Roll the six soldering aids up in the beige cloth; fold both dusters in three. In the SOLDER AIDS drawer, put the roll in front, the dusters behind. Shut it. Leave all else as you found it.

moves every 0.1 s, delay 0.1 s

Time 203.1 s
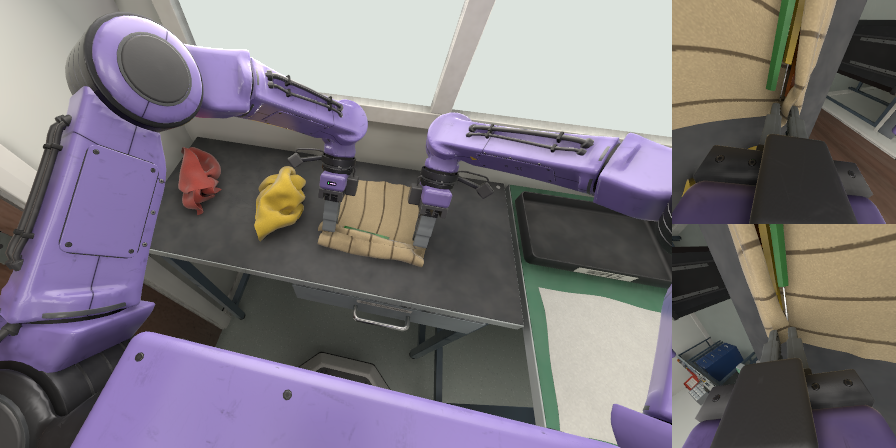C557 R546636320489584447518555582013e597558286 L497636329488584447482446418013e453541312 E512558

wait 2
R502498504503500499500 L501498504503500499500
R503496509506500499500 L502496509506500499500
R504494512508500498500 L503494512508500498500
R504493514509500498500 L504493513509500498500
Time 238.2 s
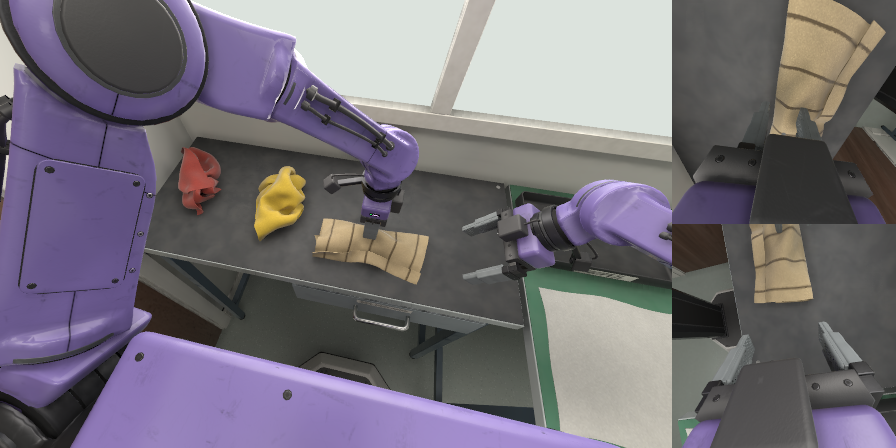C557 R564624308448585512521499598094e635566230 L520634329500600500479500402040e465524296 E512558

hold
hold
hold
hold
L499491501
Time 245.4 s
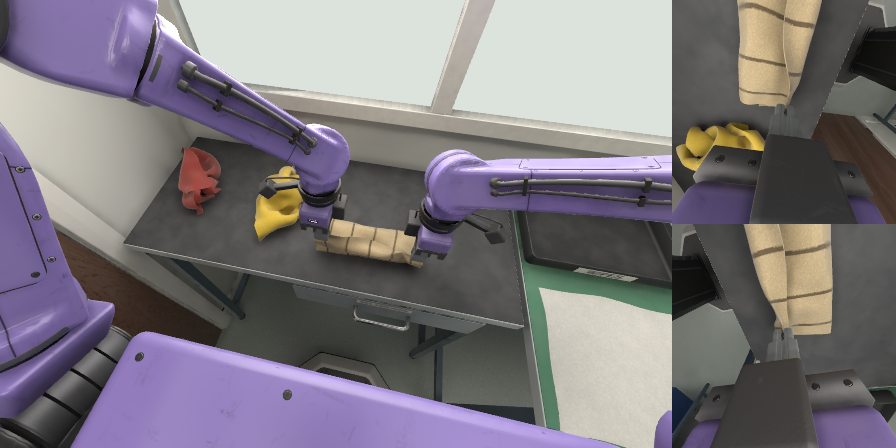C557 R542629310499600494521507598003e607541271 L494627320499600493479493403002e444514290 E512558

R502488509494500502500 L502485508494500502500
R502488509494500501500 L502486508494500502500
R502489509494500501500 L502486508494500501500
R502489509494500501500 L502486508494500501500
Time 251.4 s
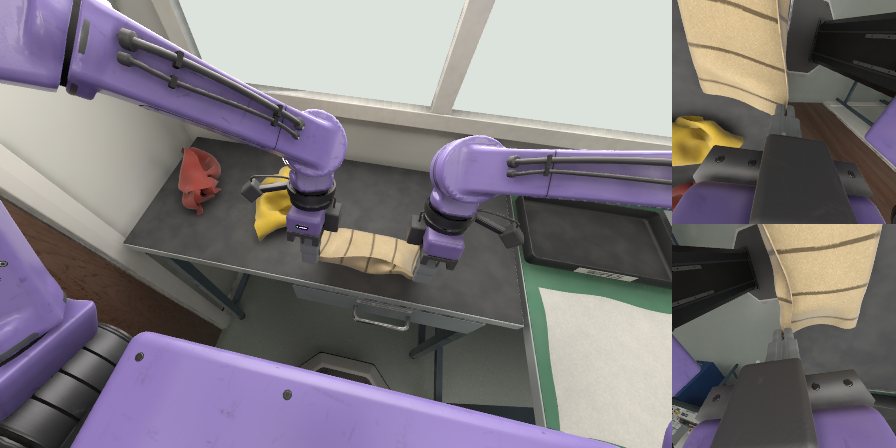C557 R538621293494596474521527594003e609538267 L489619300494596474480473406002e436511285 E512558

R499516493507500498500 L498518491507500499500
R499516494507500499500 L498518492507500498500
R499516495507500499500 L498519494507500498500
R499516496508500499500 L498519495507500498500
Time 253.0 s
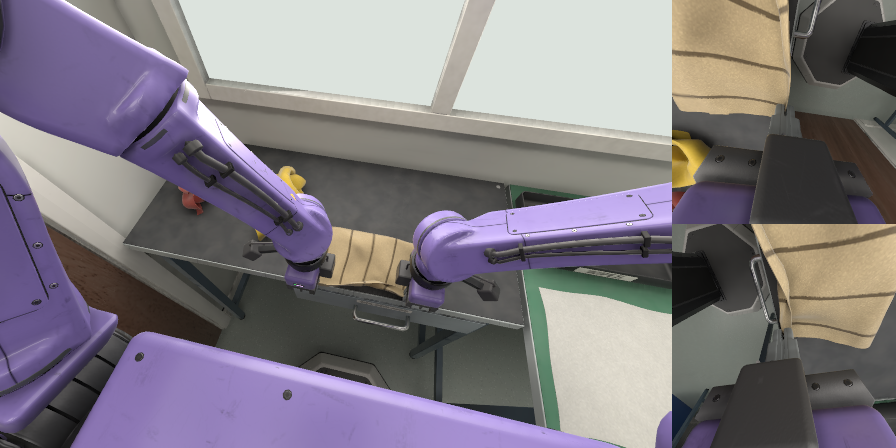C557 R538639291499600500521501598003e606538271 L488639297500600499479499402002e453510281 E512558

hold
hold
hold
R501502501501501499515 L500501500501500500516
R501503501 L500502500
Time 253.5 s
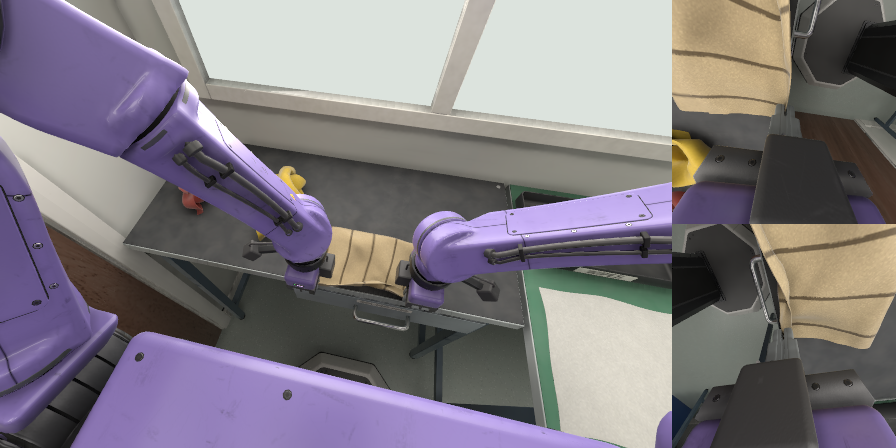C557 R538639291500600500521500598018e606538271 L488639297500600500479500402018e453510281 E512558

hold
hold
hold
R500497500 L500498501
R501486502 L500487502
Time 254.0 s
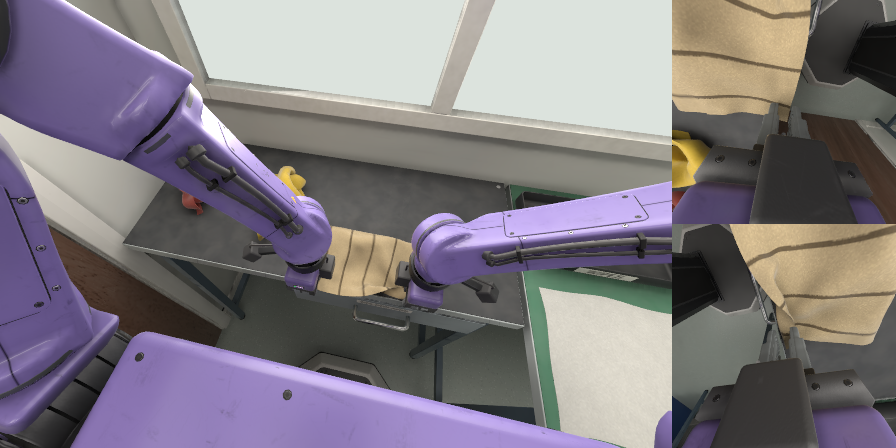C557 R538640291500600500521500598018e605538271 L488639297500600500479500402018e454510280 E512558

R502474506500500500511e507492487 L502474506500500500511
R505469516e509493486 L504469518
R508471528500500500515e508498490 L507471532500500500513
R512480540e505502497 L510479545
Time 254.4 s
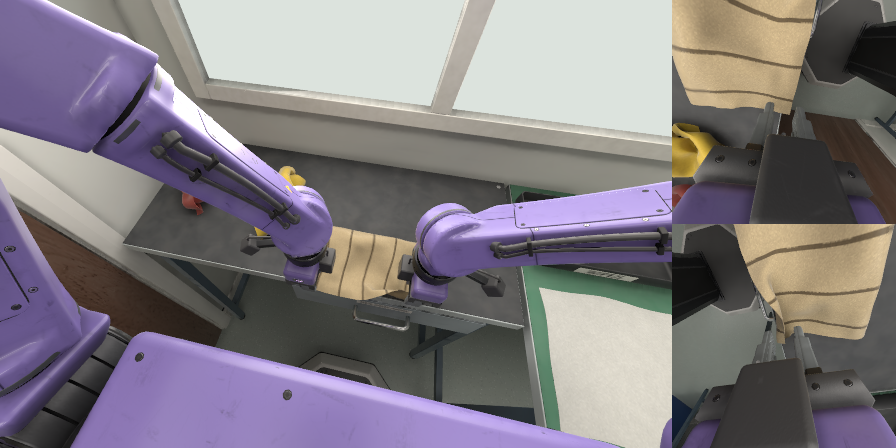C557 R539632293500600501521499598041e607536268 L489632300500600501479501402041e447508279 E512558

R513487545e502505502 L512486551
R510493534e500505504 L509493540
R506496519 L505497523
hold
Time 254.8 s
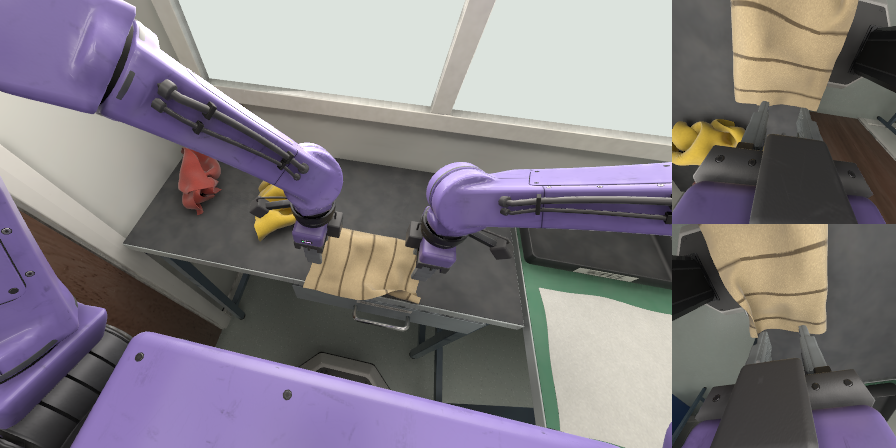C558 R542628305500600500521500598041e608538267 L492628314500600500479500402042e445511284 E512558

L500499501
hold
hold
R501511503 L501510504
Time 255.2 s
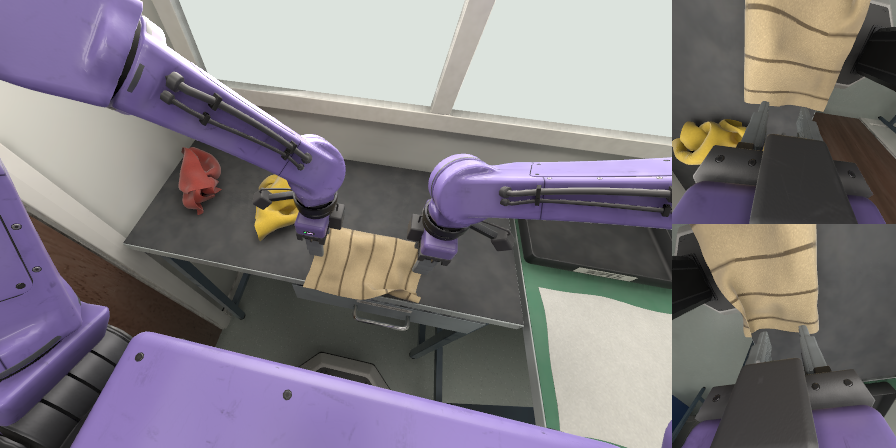C557 R542628306500600500521500598041e608538268 L492628315500600500479500402042e445511285 E512558

R502520505 L501519506
R502525505 L501525507500501500500
R502524505 L502524507
R501520502 L501520504
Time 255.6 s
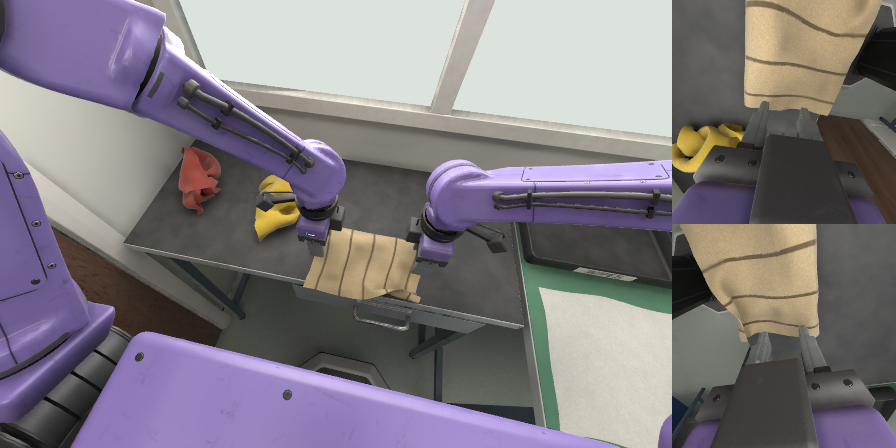C557 R543633308500600500521500598041e607540271 L493633317500600500479500402042e449514289 E512558

R500517500 L500517501
R499515499e500509506 L500515499
R500513500 L500514500
R500510501
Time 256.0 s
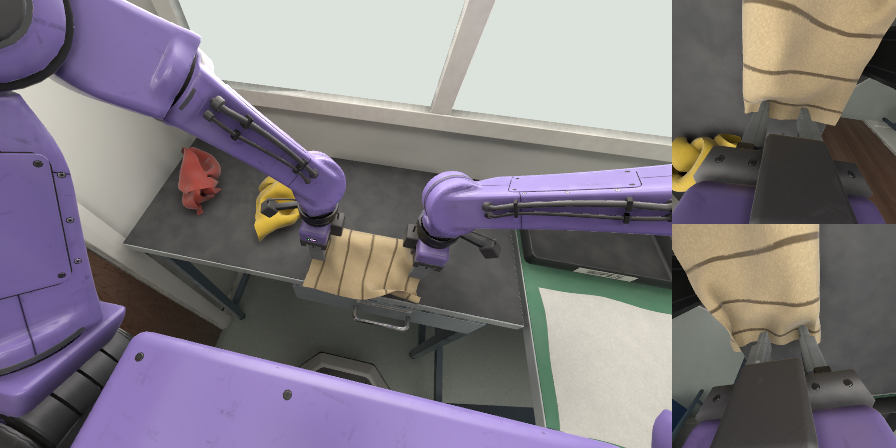C557 R543639308500600500521500598042e607543273 L493639318500600500478500402042e452516291 E512558

hold
hold
hold
R501502501499500500495 L500504501499500500495
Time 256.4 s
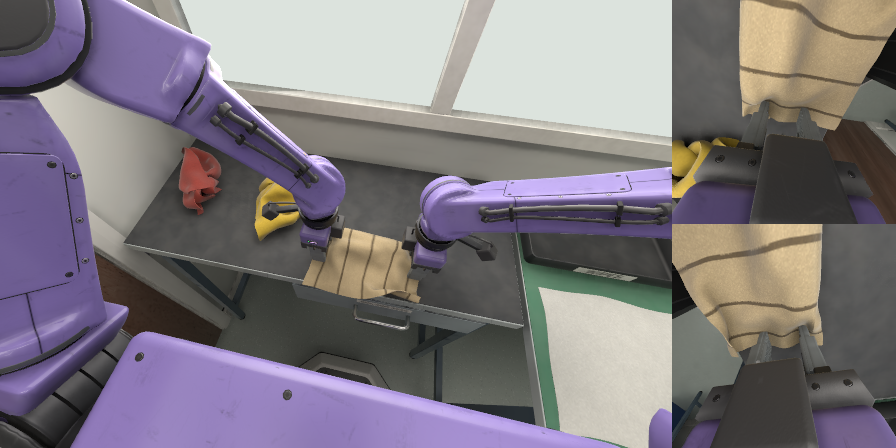C557 R543640309500600501521499598042e607544274 L493640318500600501478501402042e452516292 E512558

R501502502499500500490 L500504502499500500490
R501502503 L500503503
R501501503499501500497 L500502503500500501497
R501501503 L500502503
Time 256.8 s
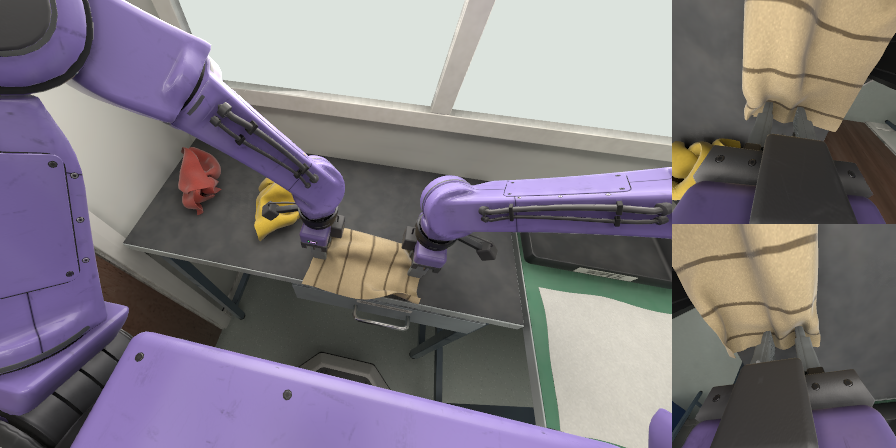C557 R543641309500600501521499598029e607544274 L493640319501600501478501402029e452517292 E512558

R501501503499500500496 L500502503499500501496
R501501503500500500500 L500502504
R501501503500500500496 L500502503499499500495
R501501504 L500502503
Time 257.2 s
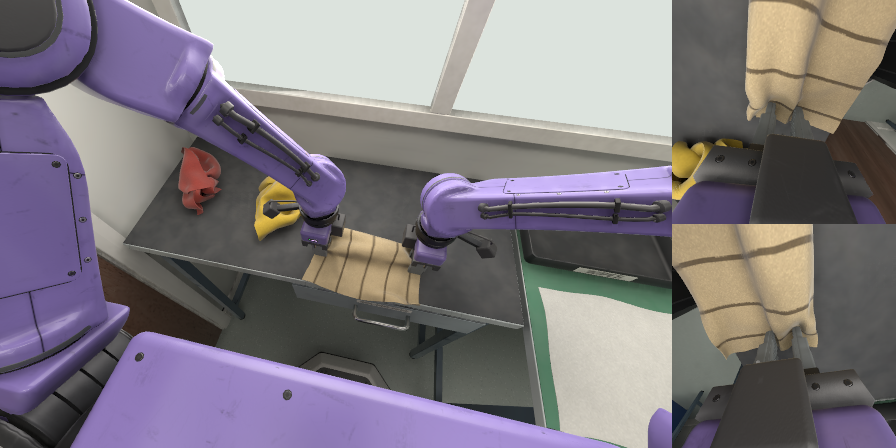C557 R543641310500600500522500598021e607544274 L493640320500600501478501402020e452517293 E512558

R501501504500500500495 L500502503500500500496
R501501504 L500502504
R501501504500500500496 L500502504500500500495
R501501504 L501502504
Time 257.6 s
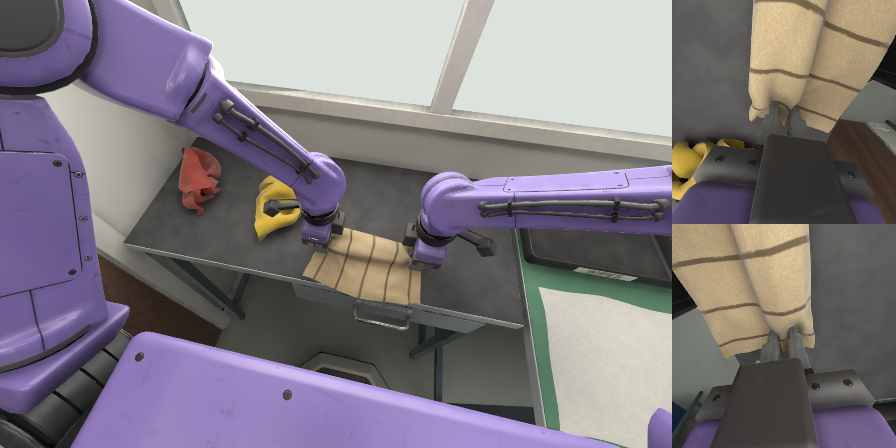C557 R543641311500600501522499598013e607544274 L493640320501600501478501402013e452517293 E512558

R502502505500500500494 L501502505500500500494
R502502506500500500494 L501502507500500501494
R502502507 L501502508
hold
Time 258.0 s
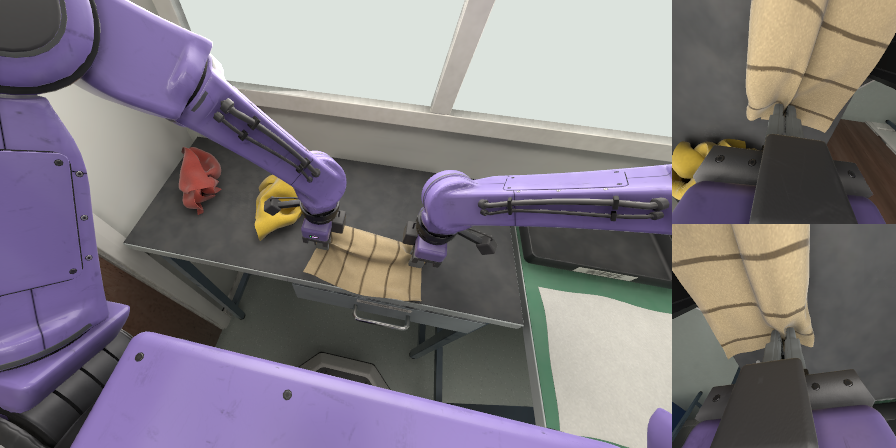C557 R544641312500600501522500598008e607544274 L494640322500600501478501402006e452518294 E512558

hold
R501501504
R501501503500500499500
hold
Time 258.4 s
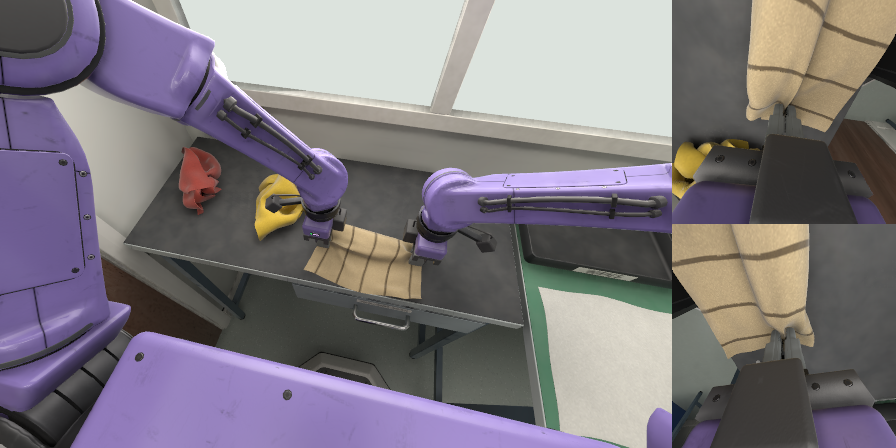C557 R544640313500600500522500598008e606544275 L494640322500600501478501402005e452518294 E512558

hold
hold
R501498503 L500499504500499500500
R501495504 L500496505
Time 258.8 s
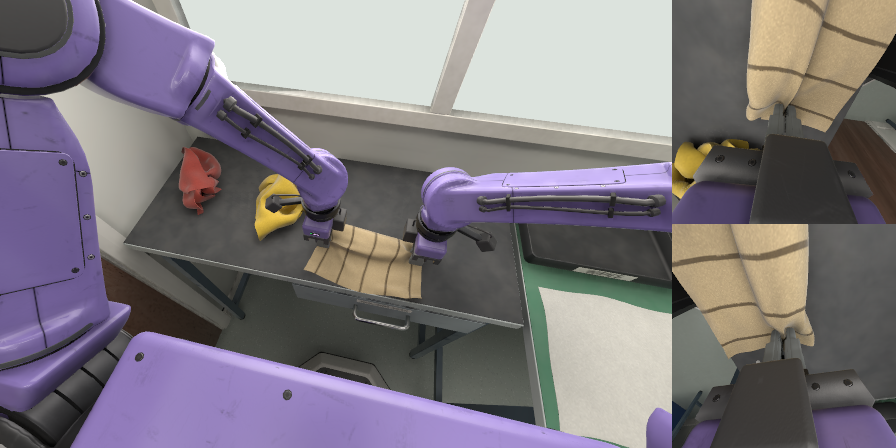C557 R544640313500600500522500598008e606544275 L494640322500600501478500402005e452518294 E512558

R502492505 L500493506
R502491504499500500500 L500491505500499500500
R502489503 L500489505
R501489504 L501489505
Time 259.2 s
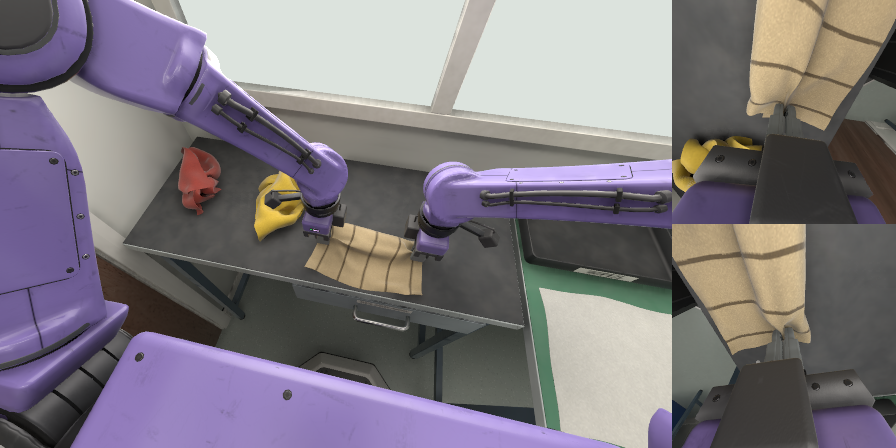C557 R544638314500600500522500598005e606543273 L494637323500600500479500402005e450517293 E512558

R501488504 L501489506
R501489505e503499497 L501489506
R502488505 L501488507
R502488506 L501488507
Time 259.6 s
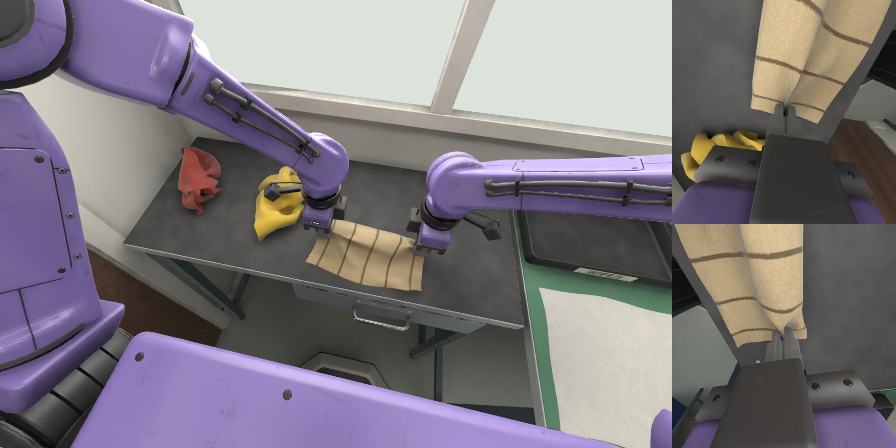C557 R545634315500600499522500598005e607542272 L494634325500600500479500402005e448516292 E512558

R502488506 L502488508
R501489505 L501489507
R501492504
L500496503
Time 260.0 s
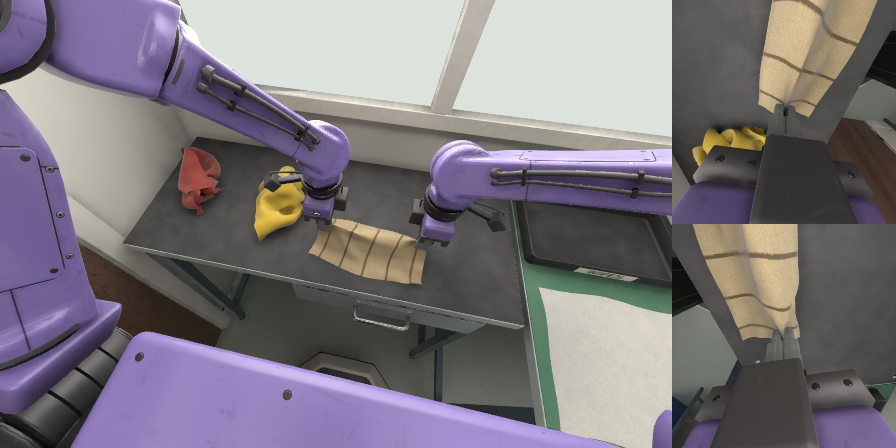C557 R545630317500600500522500598005e607541271 L494630327500600500479500402005e447516292 E512558

hold
hold
hold
hold
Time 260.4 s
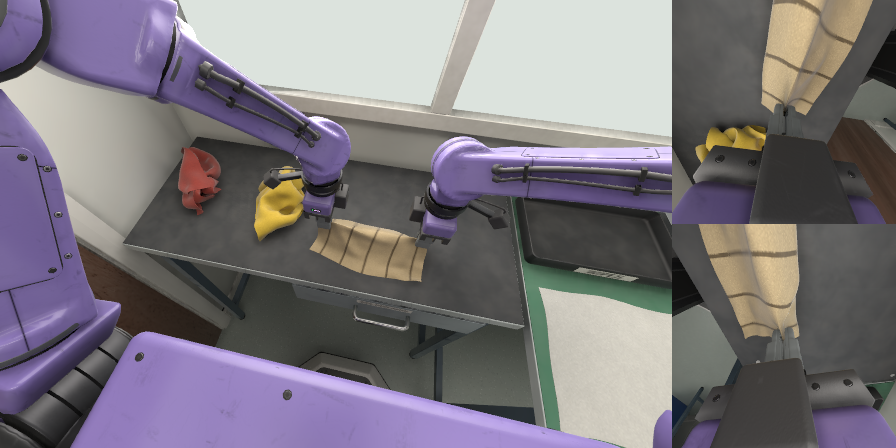C557 R545630317500600499522500598005e607541271 L494630328500600500479500402005e447516292 E512558

hold
hold
hold
hold
hold
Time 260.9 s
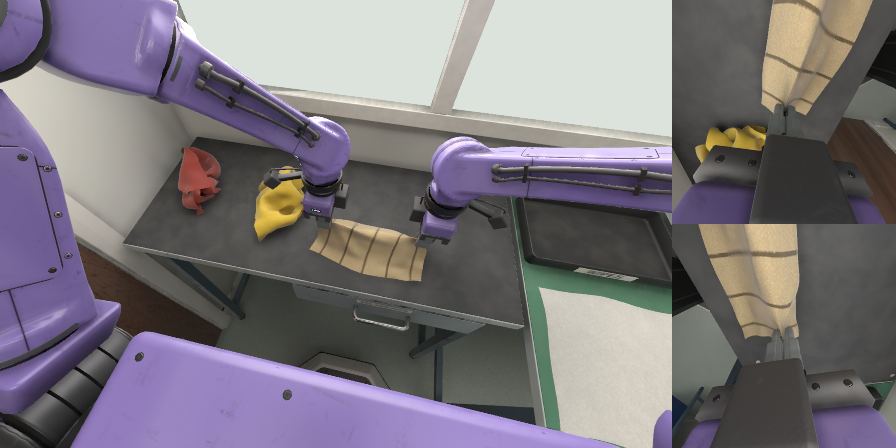C557 R545630317500600499522500598005e607541271 L494630328500600500479500402005e447516292 E512558

hold
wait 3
R501494501501499500500 L500494501
R501489503502499500500 L500489502501500499500
R501484504503499500500 L501484504502500499500
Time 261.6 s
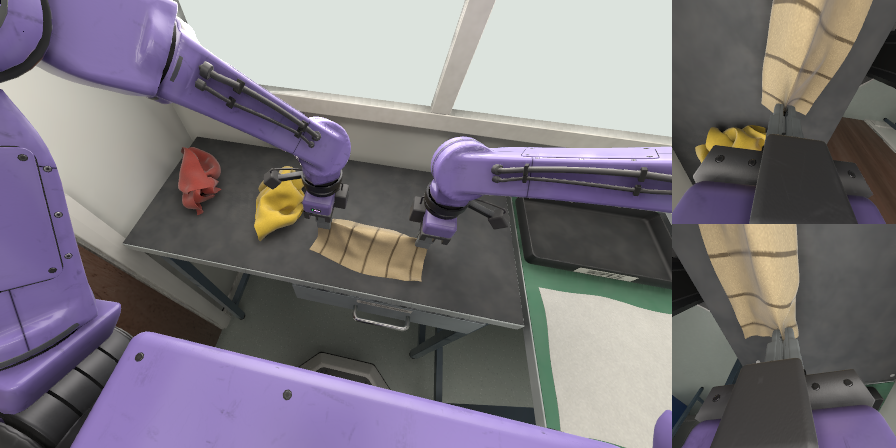C557 R545629317500600500521500598005e607540271 L494629328500600500479500402005e446515291 E512558

R501482504504500499500 L501483504503500499500
R503482504504500499500 L503482505503500500500
R505483504504500499500 L505483504503500500500
R510484504504500499500 L509484504503500500500
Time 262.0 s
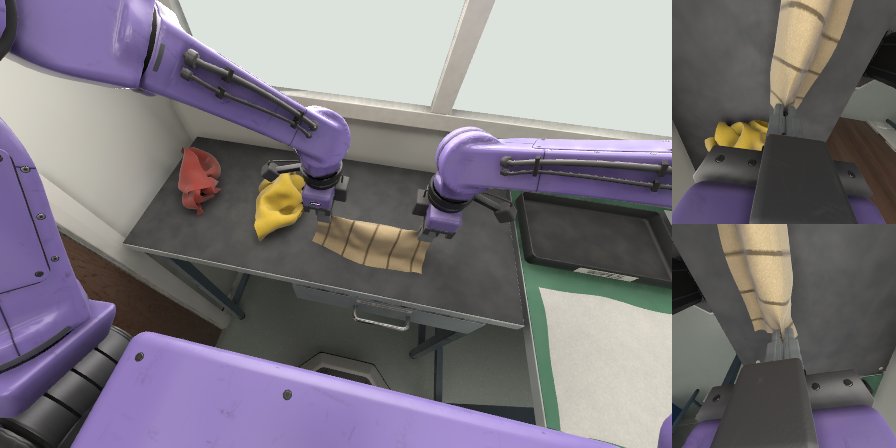C557 R546623319501600505521495598005e608538268 L495623330501600504479504402005e445513288 E512558

R514485503 L514485504504500499500
R518487503504500499500e514501485 L518487503504500499500
R521489502504500499500 L520488503504500499500
R522490502504500499500 L521490503504500499500
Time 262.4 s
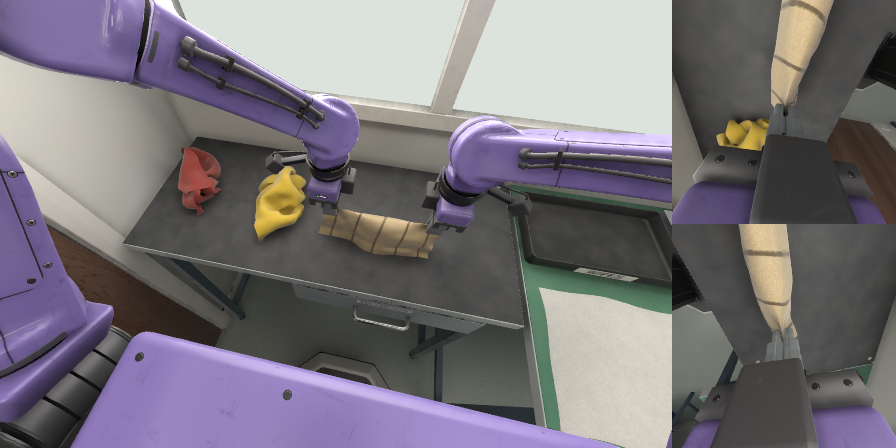C557 R550619320501600508521492597005e611537264 L499619331502600507479507402005e447512286 E512558

R523491502504500499500 L522491502504500499500
R523491502503500499500 L523492502504500499500
R523493501503500499500 L523493501504500499500
R523493501503500499500 L523494501
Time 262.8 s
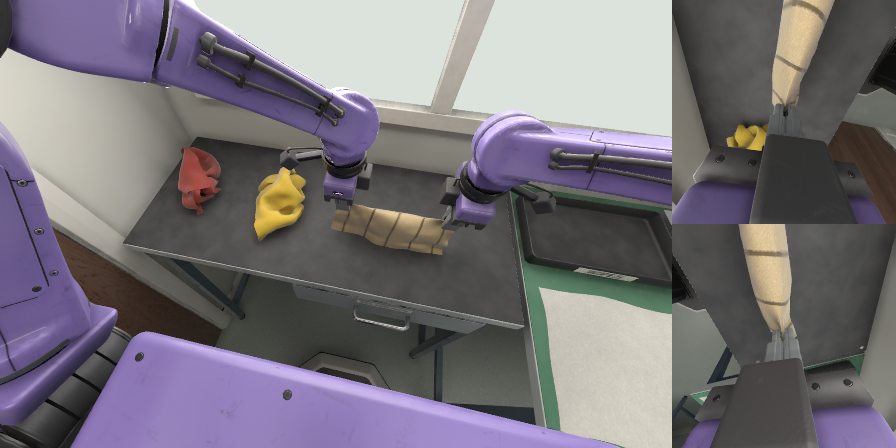C557 R557617320502599512521488597005e616538258 L506617331502599511480512403005e452512285 E512558

R524495500503500499500 L523495500503500499500
R524496499503500499500 L523496500503500499500
R524497499503500499500 L524497500
R524498499 L524498499503500499500
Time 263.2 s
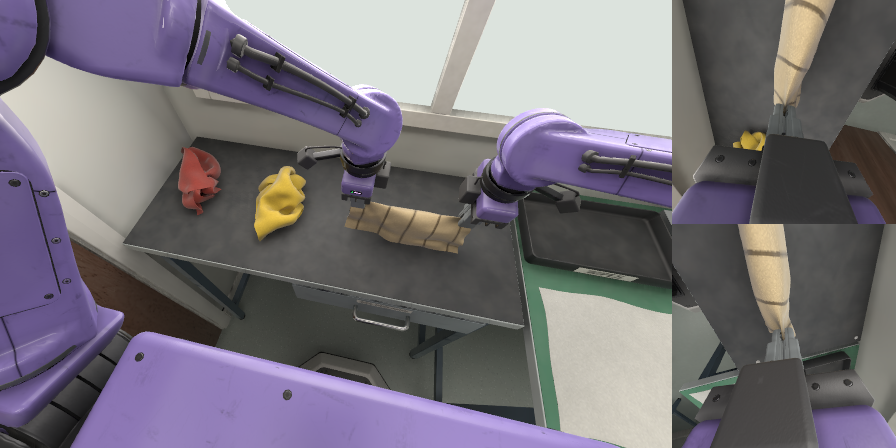C557 R565615321503599515521484597005e620540253 L514615332503599515480515403005e457512284 E512558

R524499499502500499500e514512484 L524499499
R524499499502500499500 L524499499503500499500
R524499499503500499500 L524499499
R524499499503500499500 L524499499503500499500
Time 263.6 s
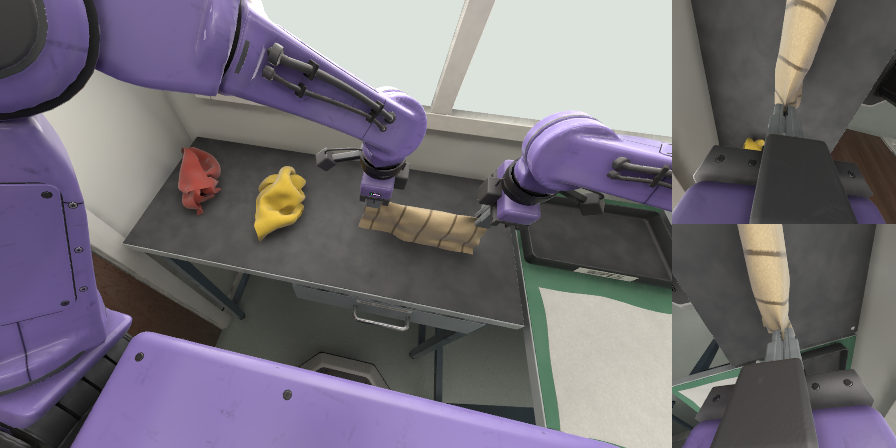C557 R572615320503598518520482596005e624544247 L521615332504598517480518404005e462513283 E512558

R523499499 L522499499
R516499499 L516499499502500500500
hold
R503500500
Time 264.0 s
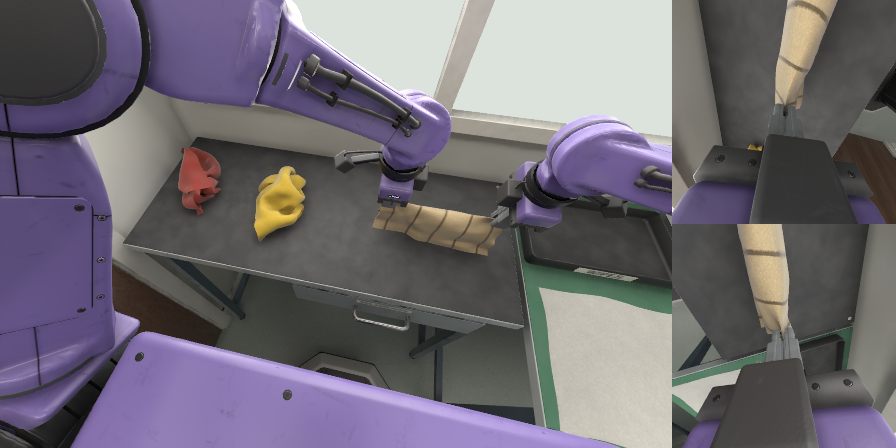C557 R579615320504598520520479596005e627546243 L528615331504598519480520404005e467515283 E512558

hold
hold
hold
hold
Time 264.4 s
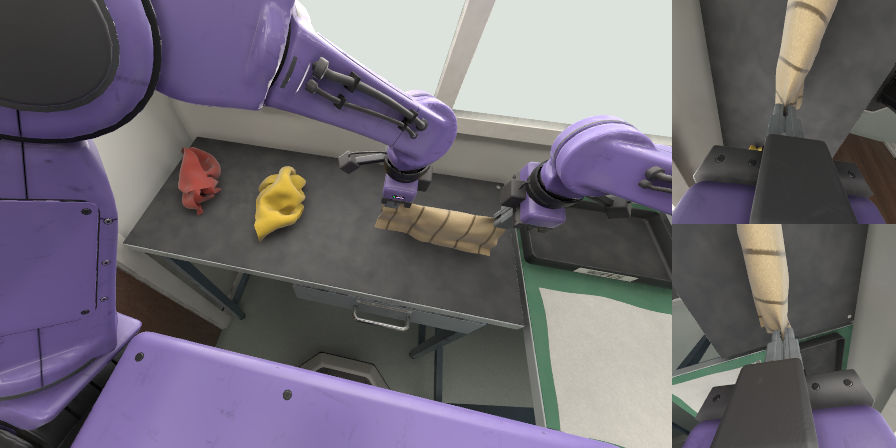C557 R580615320504598520520479596005e627546243 L528615331504598520480520404005e467515282 E512558

hold
hold
hold
R500499500
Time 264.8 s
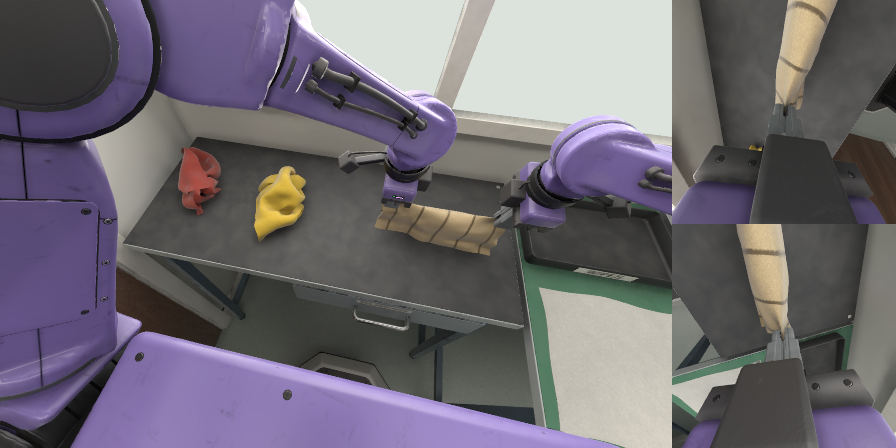C557 R580615320504598520520479596005e627546243 L528615331504598520480520404005e467515282 E512558

hold
hold
R500504501501500500500 L500505501501500499500
R500508501502500499500 L500511501502501499500
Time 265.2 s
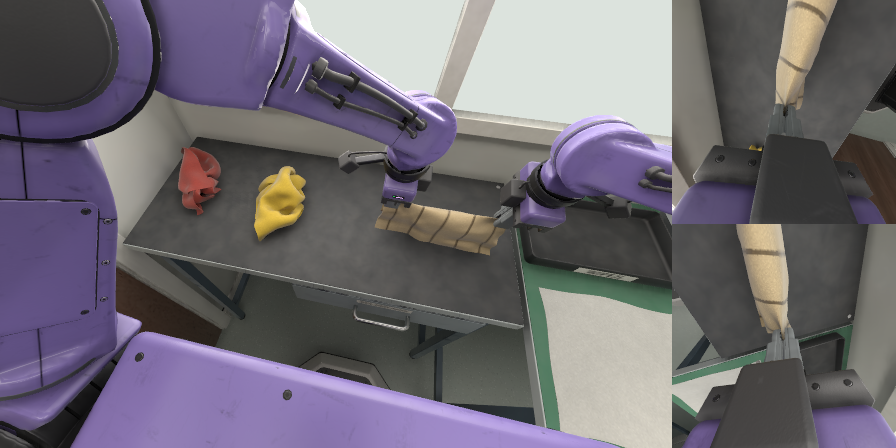C557 R580615320504598520520479596005e627546243 L528615331504598520480520404005e467515282 E512558

R500512501503500499500 L500516502503501499500e505504504
R501513501 L500517501e504505505
R500513499502501500500 L500516500503500500500e503505506
R499513497502501500500 L499515497e503504504
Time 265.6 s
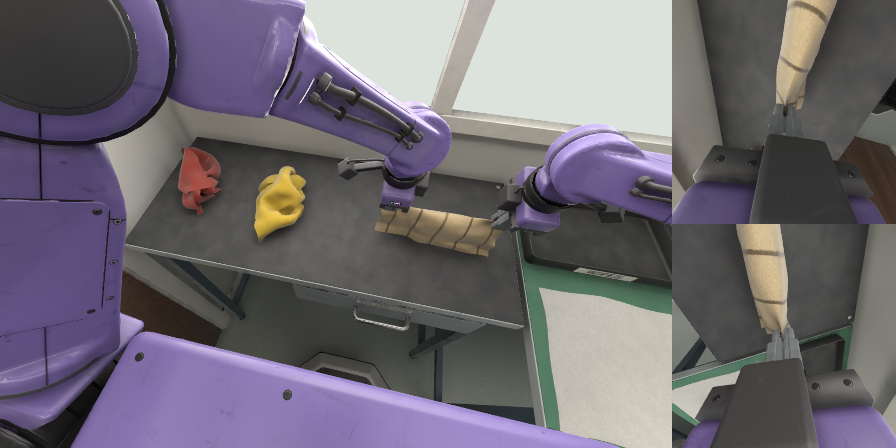C557 R580618321505597523520477595005e628548244 L528619332505597522479523405005e468516284 E512558

R498511493 L498512493
R498510490 L497509490
R498508488 L497507488
R497507487 L497506487e499498498
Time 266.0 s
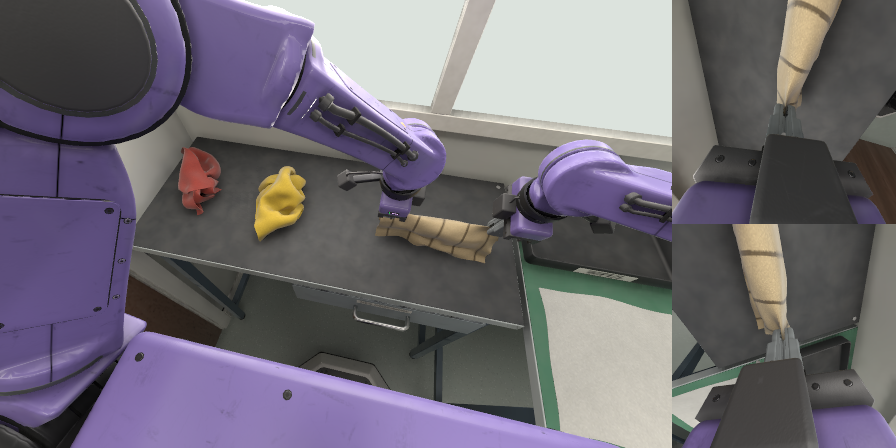C557 R579622319505597524521475595005e629549242 L528623330505597524479524405005e469516284 E512558

R497506486 L497505486e496498500
R496505485499500500500 L496505485499500500500e494498501
R496504483 L496503484e495497498
R496503483498500500500 L495502482
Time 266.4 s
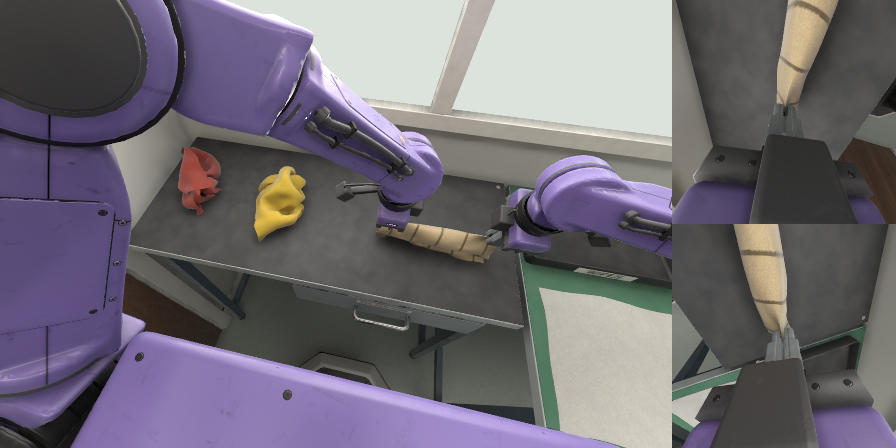C557 R578624314505597524521476595005e630551240 L527625325505597523479524405005e468516283 E512558

R496503482 L496501482499500500500
R496503482498500500500 L495502482498500500500
R496503481498500500500 L496502482
R496502483498500500500 L496502483498500501500
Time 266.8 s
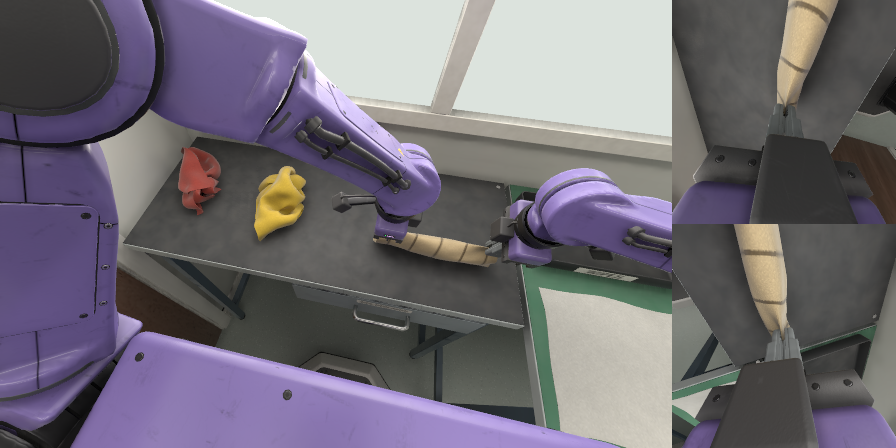C557 R577625309505597522521477595005e631552237 L526626320505597522479523405005e467514282 E512558

R497502487 L497501487
R498501493
hold
L499500500
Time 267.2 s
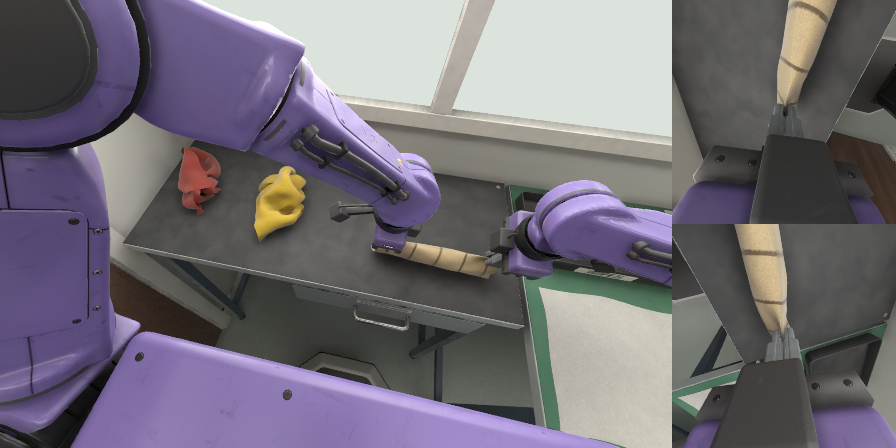C557 R576626305505598521521479595005e631553236 L525626316504598521479521405005e468514280 E512558

hold
hold
hold
R499503496499500500500 L499502496498500500500
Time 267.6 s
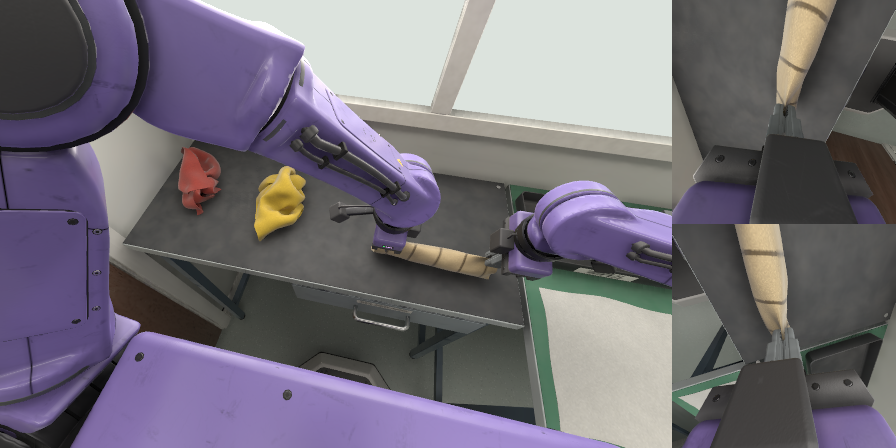C557 R576626305505598521521479595005e631553236 L525626316504598521479521405005e467514280 E512558

R499506493497500501500 L498505493497500500500
R498509490496499501500 L498508490496500501500
R498510489495499501500e502506500 L497509489495500501500
R498510488495500501500 L497510489495500501500
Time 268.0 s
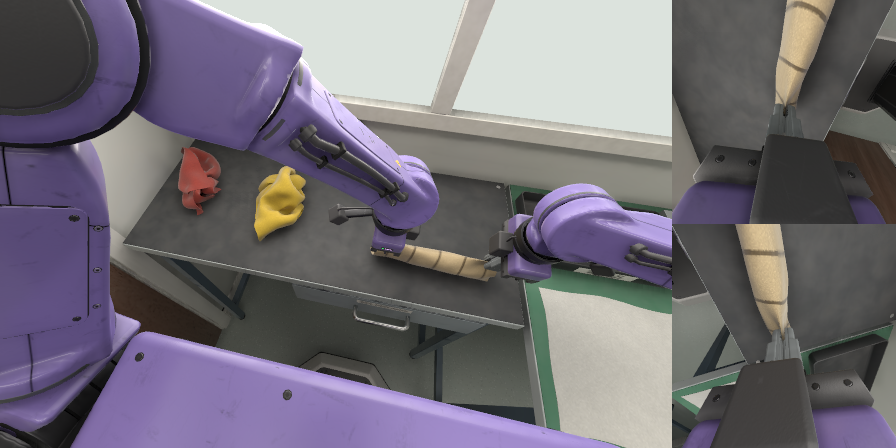C557 R576627303504598518521482596005e632553236 L525628314504598518479518404005e467514282 E512558

R497510488495500501500 L497510489495500501500
R497510489494500501500 L497510489495500501500
R497510488494500501500 L497510488494500501500
R497510488494500501500 L497510488494500501500
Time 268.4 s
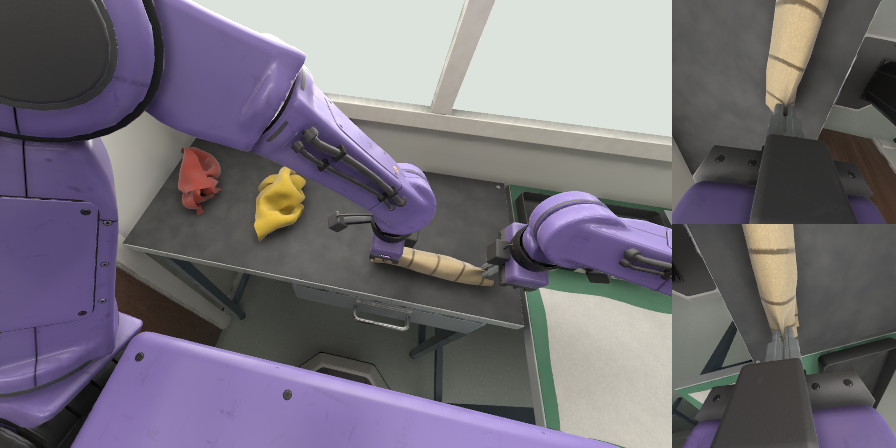C557 R575631299503599512521487597005e632555236 L524631311503599512479513403005e467516284 E512558

R497510488494500501500 L497510488494500501500
R497510488494500501500 L497509489495500501500
R497510488495500501500 L497509488495500501500
R498510489495500501500 L497509489495500501500
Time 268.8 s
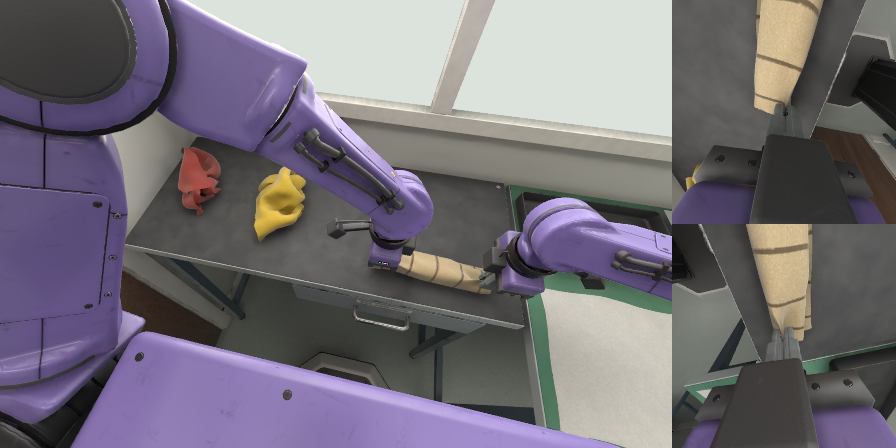C557 R574634296502600506521494598005e632555237 L523634307502600506479506402005e467518287 E512558

R498509489496500501500 L498509489496500501500
R498506492497500501500 L498507492497500501500
hold
hold
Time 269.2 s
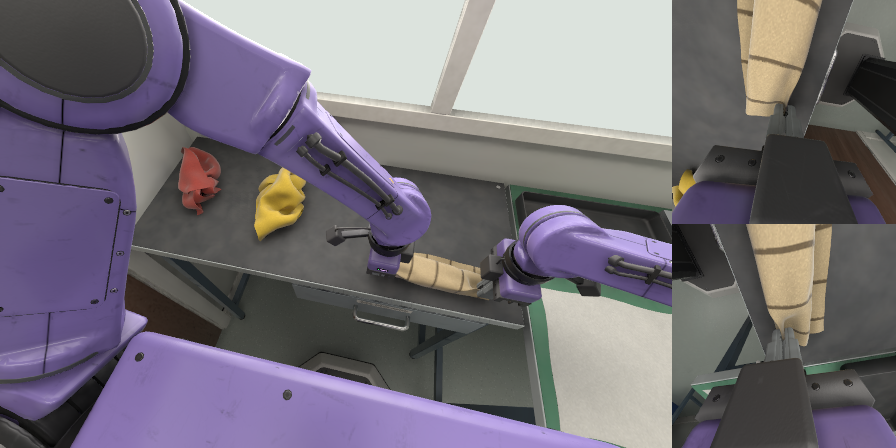C557 R574636292501600502521498598005e632555237 L522637304501600502479502402005e468519288 E512558

R500501499
hold
hold
R500500500500500500508 L500500500500500500508
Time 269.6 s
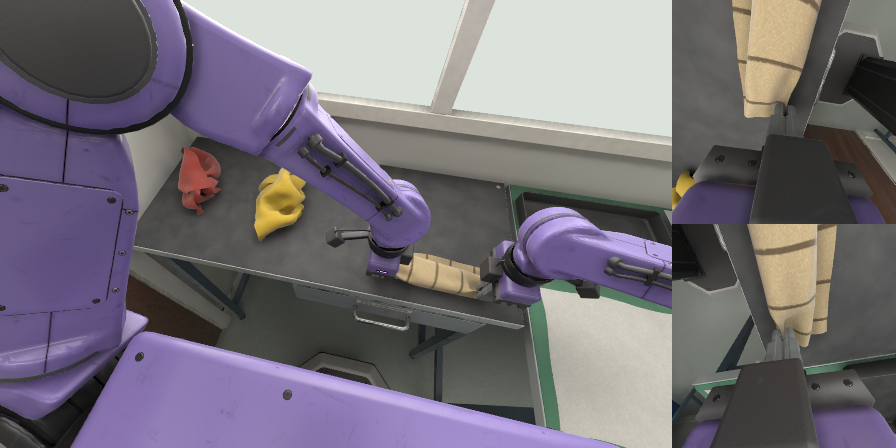C557 R573637292500600502521498598005e632555237 L522637303501600501479502402007e468519288 E512558

hold
hold
hold
R500500500500500500507 L500500500500500500507
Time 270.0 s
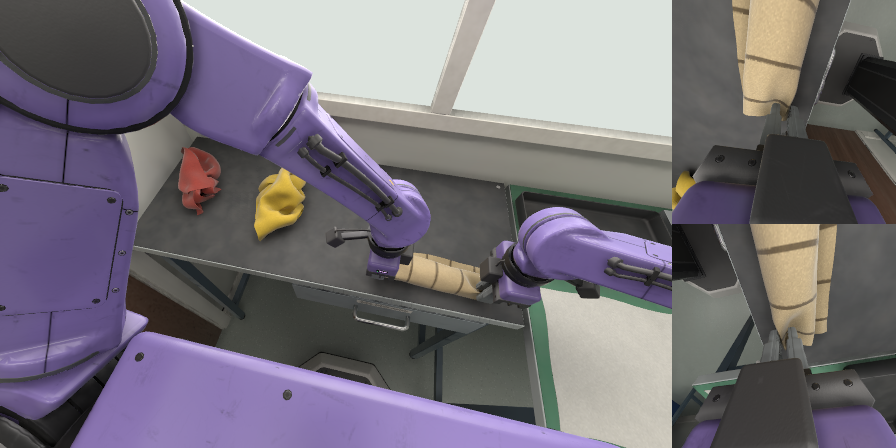C557 R573637292500600501521498598020e632555237 L522637303501600501479502402020e468519288 E512558

hold
hold
hold
hold
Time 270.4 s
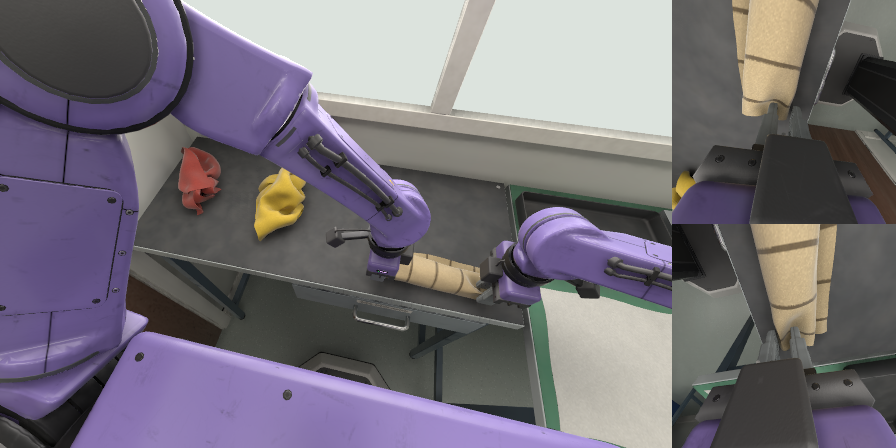C557 R574637292500600501521499598020e632555237 L522637303501600501479502402020e468519288 E512558

hold
hold
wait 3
R500498500 L500498500
R500493500e501495500 L500493500e500493500
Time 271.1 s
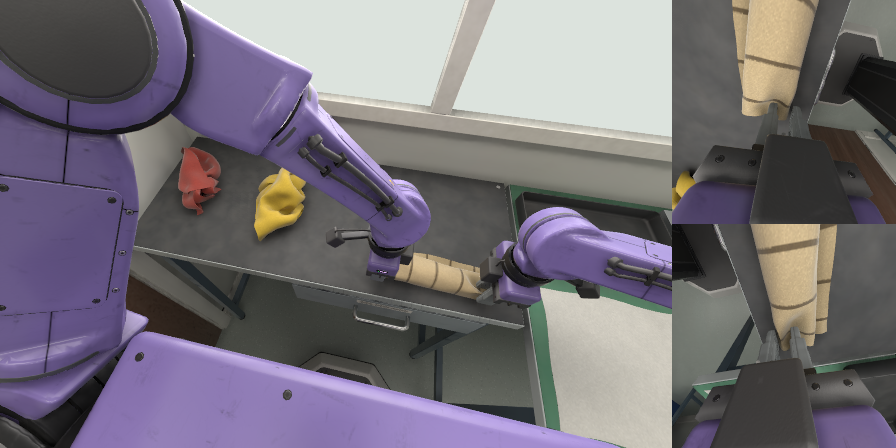C557 R574637292500600501521499598020e632555237 L522637303501600501479502402020e468519288 E512558

R500485500e501487500 L500485500e500485501
R500476500e500477500 L500476500e500476500
R500468500e500472499 L500468500e498471499
R500466500e500470498 L500466500e497470499
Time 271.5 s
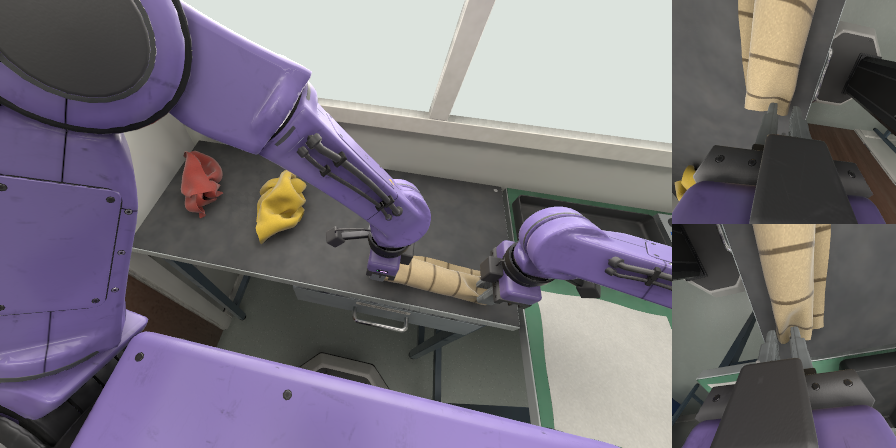C557 R574636292500600501521499598020e632556237 L522636303501600501479502402020e468519288 E512558

R500468500e500471499 L499468500e498470499
R500470500e500471500 L499470500e499471500
R500472500e500471501 L500472500e500471500
R500471500e500471500 L500471500e500472500
